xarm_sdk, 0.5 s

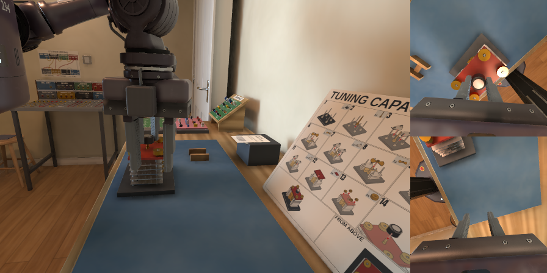R 398 -242 1013, 0 0 -100, 94 -34 0, 38. L 403 -5 980, 0 0 -100, -86 -50 0, 31. Base. Camera 380 -562 1148, 29 91 -29, 96 -29 4
right.set_servo_cartesian([398.4, -242.0, 1012.8, 179.9, -0.2, 70.2])
right.set_gripper_position(294)
left.set_servo_cartesian([403.4, -4.5, 979.7, 179.7, 0.1, -59.8])
left.set_gripper_position(238)
base.move(0.0, 0.0, 0.0)

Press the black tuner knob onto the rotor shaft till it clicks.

right.set_servo_cartesian([398.3, -241.9, 1012.9, 179.9, -0.2, 70.2])
left.set_servo_cartesian([403.0, -4.6, 969.1, 179.7, 0.1, -59.8])
left.set_gripper_position(1)
base.move(0.1, -0.1, 0.0)
